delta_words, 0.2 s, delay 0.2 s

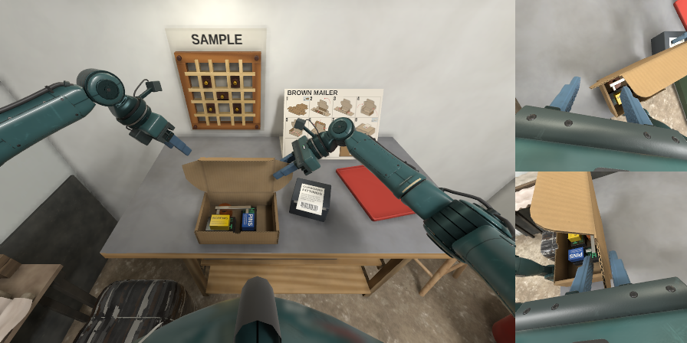R 60 406 452, -77 63 -2, -1 2 100, 28. L -219 319 454, 37 88 31, 79 -12 -60, 67. Base. Head 0 42. Camera 1424, 0 67 74, 100 0 0

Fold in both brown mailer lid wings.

R right 20 down 3 away 1 ccw 1 tipright 1 L left 17 down 32 away 4 tipaway 8 cw 29 tipright 9 close 21 B500500500
